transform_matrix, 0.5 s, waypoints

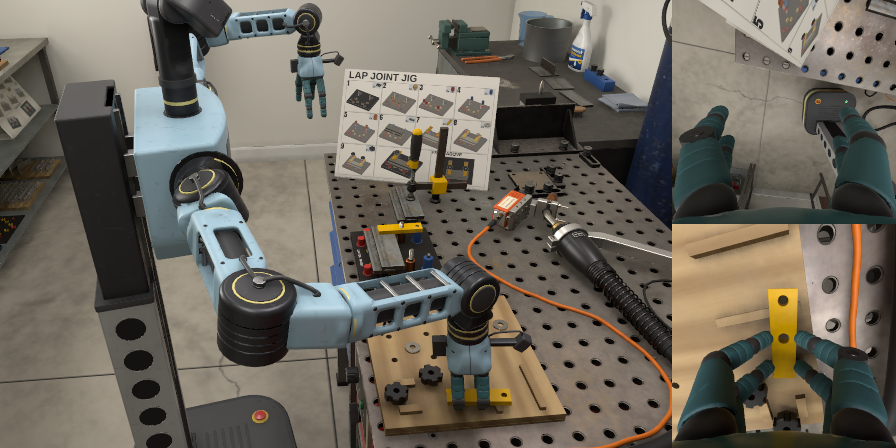R 423 -482 39, 11 -2 -99, -37 -93 -3, 20, tips 19 -18 129, 19 18 129, -19 18 129, -19 -18 130. L 387 416 208, 0 0 -100, 0 -100 0, 112, tips 19 66 131, 19 -66 131, -19 -66 131, -19 66 131. Base. Camera 47 -1071 777, 22 82 -53, 96 -27 -1
right matrix: 0.924 -0.366 0.114 0.423 -0.367 -0.930 -0.018 -0.482 0.113 -0.026 -0.993 0.039; gripper: 0.020; thumb: 0.019 -0.018 0.129; index: 0.019 0.018 0.129; middle: -0.019 0.018 0.129; ring: -0.019 -0.018 0.130
left matrix: 1.000 0.000 -0.003 0.387 0.000 -1.000 0.000 0.416 -0.003 0.000 -1.000 0.208; gripper: 0.112; thumb: 0.019 0.066 0.131; index: 0.019 -0.066 0.131; middle: -0.019 -0.066 0.131; ring: -0.019 0.066 0.131
base: 0.000 0.000 0.000

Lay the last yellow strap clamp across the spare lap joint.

right matrix: 0.939 -0.330 0.093 0.430 -0.331 -0.944 -0.009 -0.404 0.091 -0.023 -0.996 0.082; gripper: 0.005; thumb: 0.019 -0.005 0.125; index: 0.019 -0.002 0.121; middle: -0.019 -0.003 0.120; ring: -0.019 0.002 0.121
left matrix: 1.000 0.000 -0.001 0.387 0.000 -1.000 -0.001 0.417 -0.001 0.001 -1.000 0.208
